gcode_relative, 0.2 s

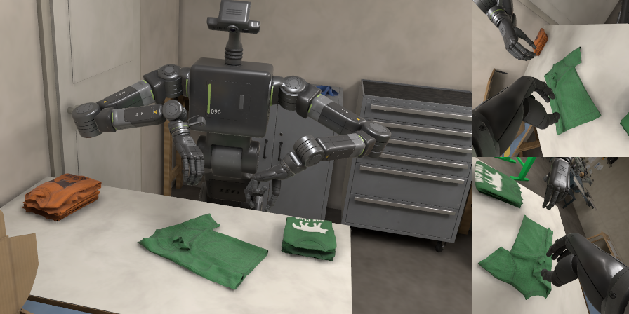R 329 -70 952, 15 -6 -99, 65 76 6, 30, tips 15 24 124, 21 69 125, 4 69 125, -12 70 122, -28 72 109. L 412 164 931, 33 -14 -93, 29 96 -4, 30, tips 15 -24 125, 23 -69 126, 6 -69 125, -10 -40 66, -22 -39 60. Base. Camera 1689 217 1590, -92 -10 -37, -13 99 7

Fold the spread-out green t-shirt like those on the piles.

T1 G91 G1 X-4.2 Y0.0 Z0.3 A-0.1 B0.1 C-0.5 S29.3
T2 G91 G1 X0.3 Y3.1 Z1.2 A-0.5 B-0.3 C0.0 S29.8
